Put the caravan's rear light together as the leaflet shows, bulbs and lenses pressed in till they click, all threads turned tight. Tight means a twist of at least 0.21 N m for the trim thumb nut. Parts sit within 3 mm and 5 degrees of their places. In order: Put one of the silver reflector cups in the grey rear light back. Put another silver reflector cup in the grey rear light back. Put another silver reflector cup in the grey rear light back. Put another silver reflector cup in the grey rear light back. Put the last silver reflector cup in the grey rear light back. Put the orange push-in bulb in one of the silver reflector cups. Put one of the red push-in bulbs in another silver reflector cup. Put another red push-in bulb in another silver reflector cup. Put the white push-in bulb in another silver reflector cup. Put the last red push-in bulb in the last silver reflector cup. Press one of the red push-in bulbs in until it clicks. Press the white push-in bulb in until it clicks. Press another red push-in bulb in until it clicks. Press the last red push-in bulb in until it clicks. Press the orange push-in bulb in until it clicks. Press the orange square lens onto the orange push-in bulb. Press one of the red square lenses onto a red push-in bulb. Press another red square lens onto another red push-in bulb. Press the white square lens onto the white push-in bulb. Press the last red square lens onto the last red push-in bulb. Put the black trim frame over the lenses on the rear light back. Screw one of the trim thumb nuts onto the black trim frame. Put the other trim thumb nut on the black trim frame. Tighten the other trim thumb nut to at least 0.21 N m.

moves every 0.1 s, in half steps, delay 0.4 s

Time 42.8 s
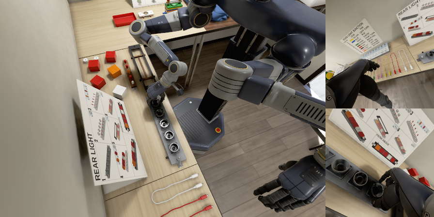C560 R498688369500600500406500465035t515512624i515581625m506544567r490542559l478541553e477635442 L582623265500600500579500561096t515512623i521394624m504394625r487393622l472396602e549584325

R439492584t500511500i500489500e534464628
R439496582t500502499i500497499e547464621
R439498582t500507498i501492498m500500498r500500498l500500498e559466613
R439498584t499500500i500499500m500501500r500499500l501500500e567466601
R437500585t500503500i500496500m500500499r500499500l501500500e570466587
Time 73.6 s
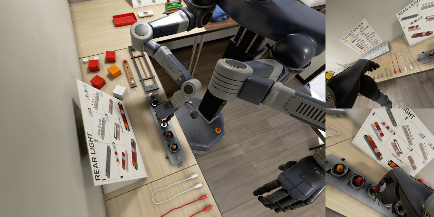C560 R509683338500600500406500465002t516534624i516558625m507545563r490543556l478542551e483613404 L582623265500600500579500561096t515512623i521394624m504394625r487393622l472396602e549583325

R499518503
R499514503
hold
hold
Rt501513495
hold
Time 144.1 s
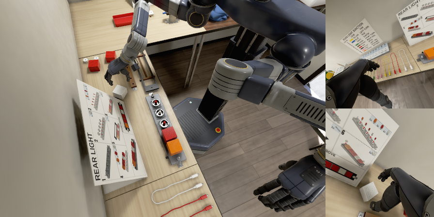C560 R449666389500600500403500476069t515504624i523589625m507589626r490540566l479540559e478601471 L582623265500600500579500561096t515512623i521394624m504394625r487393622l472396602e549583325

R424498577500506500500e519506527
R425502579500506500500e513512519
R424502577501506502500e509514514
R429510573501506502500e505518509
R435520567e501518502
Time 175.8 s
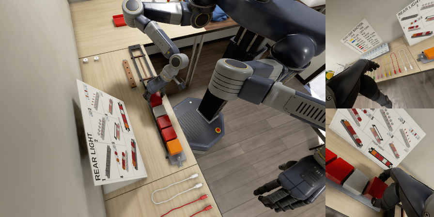C560 R498678369500600500406501465052t516514624i524581625m507581625r490543556l478542551e472606435 L582623265500600500579500561096t515512623i521394624m504394625r487393622l472396602e549584325

R505506502
R505502502
R508504504496500508500
R508506505495500515500
R508504504495500510500
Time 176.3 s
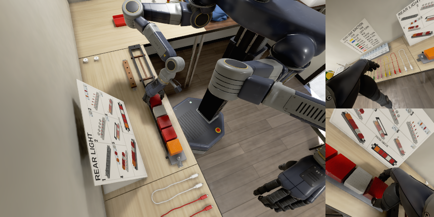C560 R497683369507600503407508465052t516514624i524581625m507581625r490543556l478542551e472608436 L582623265500600500579500561096t515512623i521394624m504394625r487393622l472396602e549584325

hold
hold
R501510502t503535491i498482497m499481496
R501520502t505549481i497474494m499474492l500500501
R501526502t505551480i498473494m499473492
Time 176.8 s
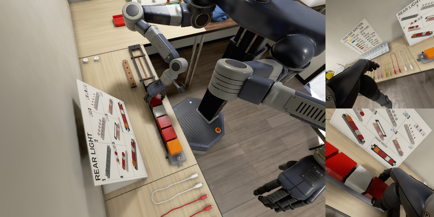C560 R498685369500600500406500465052t516514624i524581625m507581625r490543556l478542551e472610433 L582623265500600500579500561096t515512623i521394624m504394625r487393622l472396602e549584325

R501532502t505552479m499473491
R501532502502500499500
R501532502
hold
hold
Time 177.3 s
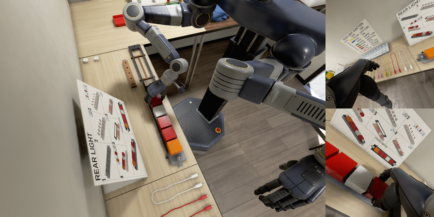C560 R498685369499600499406499465051t515514624i523581625m506580625r490543556l478542551e472611433 L583623265500600500579500561096t515512623i521394624m504394625r487393622l472396602e549584325

R501532504
R501530504
R501520504
R501510504e499498498
R501502504e499492498
R501494504e498488501
R503492501e498492501
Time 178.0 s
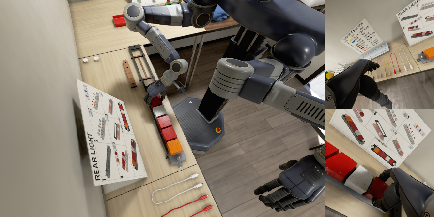C560 R498686369499600499406499465051t515514624i524580625m506580624r490543556l478542551e472611433 L583623265500600500579500561096t515512623i521394624m504394625r487393622l472396602e549584325

R503492501
hold
hold
hold
R501494502t502529494i499486498m500486497
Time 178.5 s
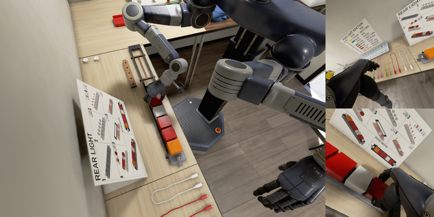C560 R498685369500600500406500465051t516514624i524580625m506580625r490543556l478542551e472610433 L582623265500600500579500561096t515512623i521394624m504394625r487393622l472396602e549583325

R501496502t501500500i500499500m500499500
Rt500499500i500502500m500501500
Rt500498500i500503500m500503500
Rt500498500i500503500m500503500
R503496501t500497500i500503500m500503500
R501480504t500489499i500511500m500511500r500500503l501498502
R498466511t499483499i500518500m500519500r500499504l500499502
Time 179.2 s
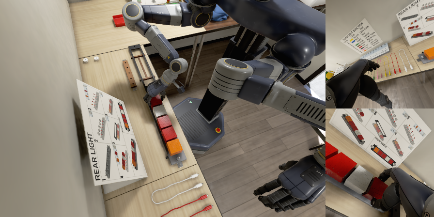C560 R498685369500600500406500465055t516511624i524582625m507582625r490543556l478542551e472609433 L582623265500600500579500561096t515512623i521394624m504394625r487393622l472396602e549583325

R487478545t499486500i499513501m500515500r500498507l501498505
R477498581m500506500l500500504e498478592
R470506598i500499500r500501503l501500502e505470613
R468506604r500500502l500500502e518466625
R468506604t500501500r500500502e533464631
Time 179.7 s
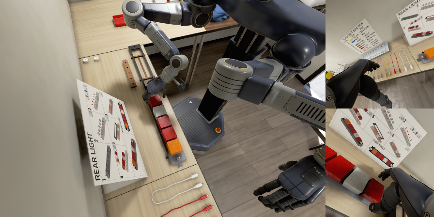C560 R497680371500600500407500464087t515497624i524599626m507599626r490542559l478540553e472607435 L582623265500600500579500561096t515512623i521394624m504394625r487393622l472396602e549583325

R470508603r500499502l500500502e549460627
R469506601e565452623
R470506603l501500501e581448615
R470508603e593452608
R470508603e608468601
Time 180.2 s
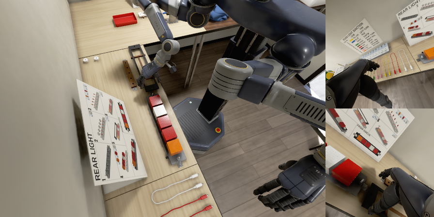C560 R489682398500600500407500464092t515493624i524600626m507601626r490541565l478540558e476599466 L582623265500600500579500561096t515512623i521394624m504394625r487393622l472396602e549583325

R470508598e614486590
R473508589e608498573
R479508570e584504550
R486508550e558510530
R493506526
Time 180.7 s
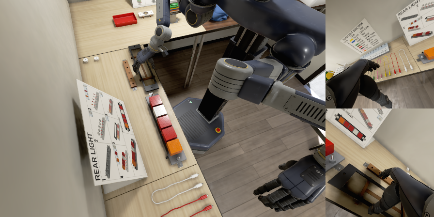C560 R481684423500600500407500464092t515493624i524600626m507601626r490540566l479540559e500587497 L582623265500600500579500561096t515512623i521394624m504394625r487393622l472396602e549583325

R497502510
hold
hold
hold
hold
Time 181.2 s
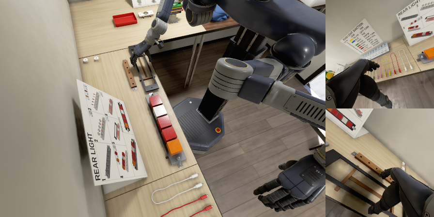C560 R476686440500600500407500464092t515493624i524600626m507601626r490540566l479540559e520588509 L582623265500600500579500561096t515512623i521394624m504394625r487393622l472396602e549584325

hold
R504498499
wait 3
R502510499
R502522499
R500526500
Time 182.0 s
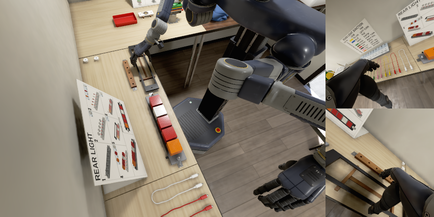C560 R476686440500600500406500465092t515493624i524600626m507601626r490540566l479540559e520588510 L582623265500600500579500561096t515512623i521394624m504394625r487393622l472396602e549584325

R500522500
R503514501e507530508
Re517528511
Rt500504500i500497500m500498500e521528511
R502498499t500506500i500495500m500496500
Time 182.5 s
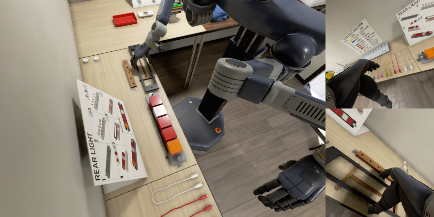C560 R476690440500600500406500465092t515493624i524600626m507601626r490540566l479540559e520593511 L582623265500600500579500561096t515512623i521394624m504394625r487393622l472396602e549584325

R502502499t500506500
Rt500505500i500496500m500496500
Rt500506500i500496500m500496500
Rt500501500i500501500m500496500
Ri500501500m500496500
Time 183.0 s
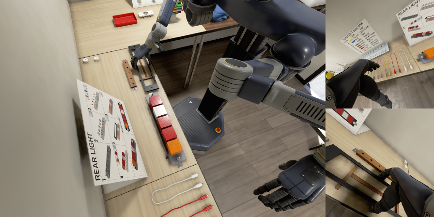C560 R476692440500600500406500465084t515498624i524596626m507598626r490540566l479540559e523600513 L582623265500600500579500561096t515512623i521394624m504394625r487393622l472396602e549584325

Rt500513501i499494501m500496500r500500499
R503496501t501528499i499486501m500489499r500500497l500500498
R502478499t502539495i499481500m499483498
R502456495t502537495i499481500m499482498r500500497l501500497
R510436475t502537495i499480500r500500497
R518426451l501501498
R528444426r500500497l500500498
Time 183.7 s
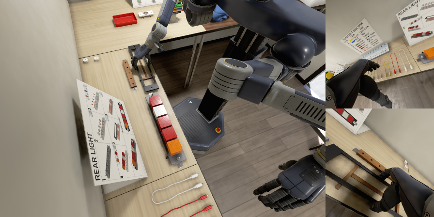C560 R476691440500600500406500465076t515503624i524594626m507594626r490540564l479540558e523600513 L582623265500600500579500561096t515512623i521394624m504394625r487393622l472396602e549584325

R534470407e399530456
R535488400r500501497l500500498e373554432
R535496398e367566404
R536498395e373566381
R539498396r500501498l500501498e390562364
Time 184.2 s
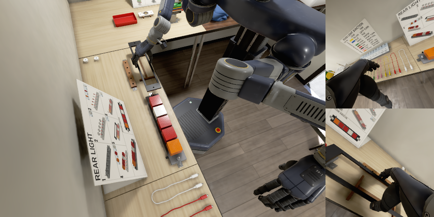C560 R480676427500600500406500465076t515503624i524594625m506594626r490540560l479540554e516590508 L582623265500600500579500561096t515512623i521394624m504394625r487393622l472396602e549584325

R539498396e412552349
R539498396500500500500e436544344
R539498396r499501499l500501499e458540351
R539498396e478532355
R539500396e494526362
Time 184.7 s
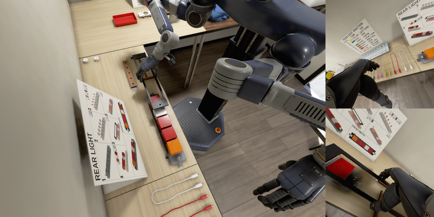C560 R489676398500600500406500465076t515503625i524594625m506594626r490542557l478541552e483606481 L582623265500600500579500561096t515512623i521394624m504394625r487393622l472396602e549583325

R537498397e506516372
R537498397e518512380
R537498397e527510388
R537502403e532510401
R533504411e536506412
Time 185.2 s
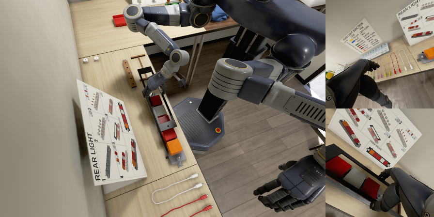C560 R499676370500600500406500465076t515503625i524594625m506594626r489542556l478542551e472616440 L582623265500600500579500561096t515512623i521394624m504394625r487393622l472396602e549583325

R524510432e528504438
R515518454
R509514478
R504504494
hold
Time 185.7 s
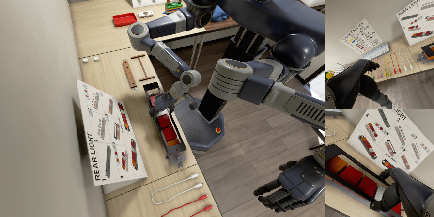C560 R508677343500600501406500465076t515503625i524594625m506594626r489542556l478542551e480619411 L582623265500600500579500561096t515512623i521394624m504394625r487393622l472396602e549583325

hold
hold
hold
hold
R500498504
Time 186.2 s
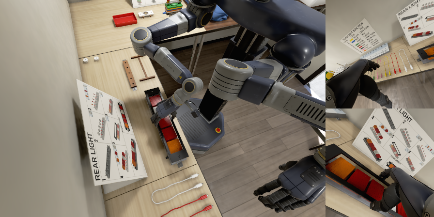C560 R509679338500600500406500465076t515503624i524594625m506594626r489542556l478542551e483620405 L582623265500600500579500561096t515512623i521394624m504394625r487393622l472396602e549583325

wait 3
R503500503503500501500
R505504502505498502500
R503508503t501536495m500482498r500501500
R503508503
R501506502
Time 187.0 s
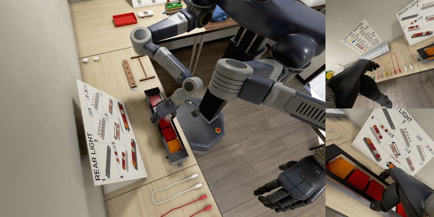C560 R509679338500600500406500465076t515503625i524594625m506594626r489542556l478542551e483620406 L582623265500600500579500561096t515512623i521394624m504394625r487393622l472396602e549583325

R501506502500498500500
R501504502500500500500
R501504504500504500500
R501506504500500500500
R501506502500496500500
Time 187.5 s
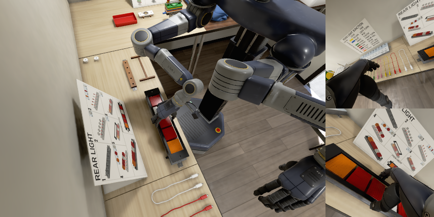C560 R510681338499600502407500464076t515503624i524594625m507594626r490543556l478542550e483621404 L582623265500600500579500561096t515512623i521394624m504394625r487393622l472396602e549583325

R499504503500500500500
R499506503498504501500
R501508502497502499500
R501508504495498498500
hold
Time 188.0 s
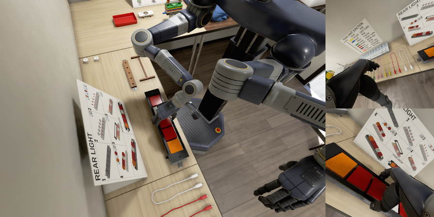C560 R510683338499600502407500464076t515503624i524594625m506594625r490543556l478542550e483622405 L582623265500600500579500561096t515512623i521394624m504394625r487393622l472396602e549583325

R501498504
hold
hold
R501506502
R501512502
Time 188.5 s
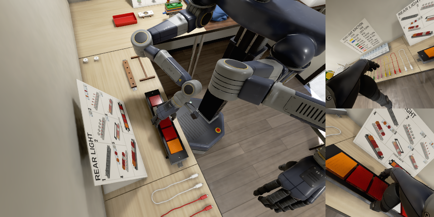C560 R510684338500600500407500464076t515503624i524594625m507594625r490543556l478542550e483623406 L582623265500600500579500561096t515512623i521394624m504394625r487393622l472396602e549583325

R501510502
hold
hold
hold
R501504504
R501510502t502528498i499485501m500487499e501498497
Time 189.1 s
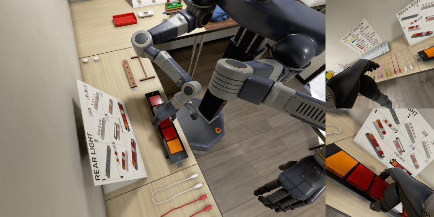C560 R510686338500600500407500464076t515503624i524594625m507594625r490543556l478542550e483624406 L582623265500600500579500561096t515512623i521394624m504394625r487393622l472396602e549583325

R501508502t500509500i500495500m500495500
R501504502t500499500i500501500m500501500
Rt500498500i500502500m500502500
Rt500498500i500503500m500503500
Rt500497500i500504500m500504500
R501494502t500491500i500506500m500507500r500498504l501498504
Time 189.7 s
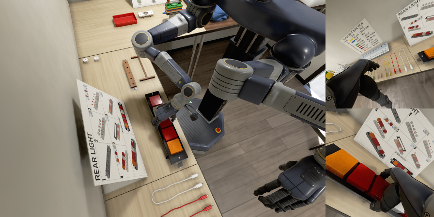C560 R510688338500600500407500464077t515502624i524594625m507594625r490543556l478542550e483624406 L582623265500600500579500561096t515512623i521394624m504394625r487393622l472396602e549583325

R501476502t500493500i500503500m500504500r500499503l501497504
R498458505t500497500m500501500r500498506l500499504
R484448521r500499504l500500502
R467450538r500500504e473470542
R447466558r500500502l501500502e464474571
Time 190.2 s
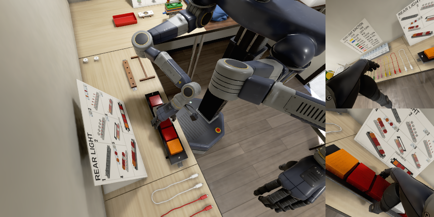C560 R510688338500600500407500464090t515495624i524601625m507600626r490543557l478541551e483624406 L582623265500600500579500561096t515512623i521394624m504394625r487393622l472396602e549583325

R433482574t500504500i500495500m500496500r500499503l501499504e462482595
R427492580500502500500t500511500i500488500m500489500r500499503e467488608
R425496581500504500500t500511500i500488500m500489500e477486611
R425498581t500510500i500489500m500489500e488482611
R427498580500502500500t500511500i500488500m500488500e496484617
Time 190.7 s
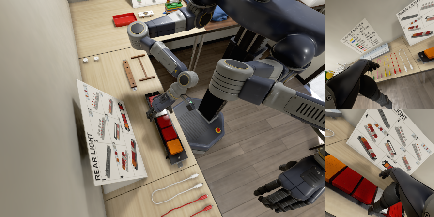C560 R503677346500600500407500464093t515492624i524601625m507601626r490541563l478540556e478618415 L583623265500600500579500561096t515512623i521394624m504394625r487393622l472396602e549583325

R427498580500504500500t500511500i500488500m500488500e506488615
R427498578t500510500i500488500m500488500e516484607
R427500578t500509500i500495500m500494500e524482606
R427500580501502502500t500508500i500496500m500494500e531482602
R427498580t500506499i499495499m499495499r500500499e537484589
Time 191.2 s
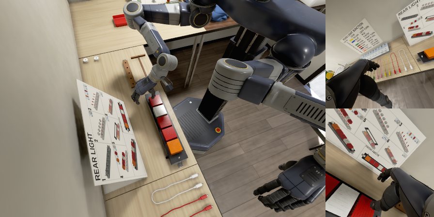C560 R484676365500600499406500466065t515506625i524585626m507587626r490540566l479539559e472614447 L582623265500600500579500561096t515512623i521394624m504394625r487393622l472396602e549583325

R427498578500504500500t500502500i500499500m500498500r500501500e539482582
R427498578r500501500
R427498578500502500500r500500501
R427498578r500499500e538488552
R427498578501502502500e534482541
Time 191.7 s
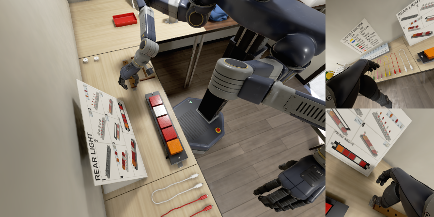C560 R462676389500600500405500468034t515522625i524571625m506571625r490540566l479539559e480609475 L582623265500600500579500561096t515512623i521394624m504394625r487393622l472396602e549583325

R428500578501504502500e529488532
R428500578e524492525
R427496578500502500500e520490520
R427498580500502500500e516496515
R428500578500502500500e510504509
